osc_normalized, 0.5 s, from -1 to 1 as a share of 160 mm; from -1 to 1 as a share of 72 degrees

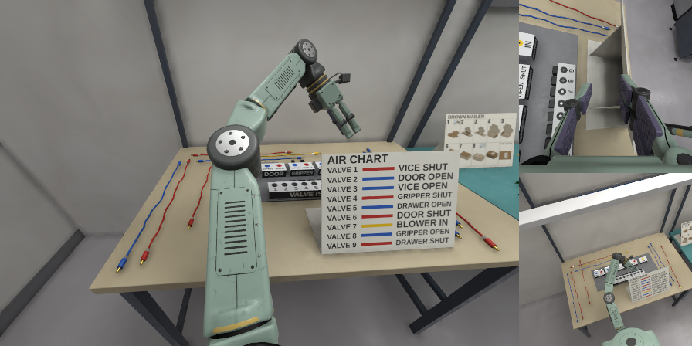R 784 -250 310, -24 -64 -74, -94 -5 35, 40. Base. Camera 244 2 515, 82 3 -57, 3 -100 0

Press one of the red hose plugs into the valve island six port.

[0.000, 0.000, 0.000, 0.000, 0.000, 0.000, 0.33, 0.418, 0.505, 0.025]
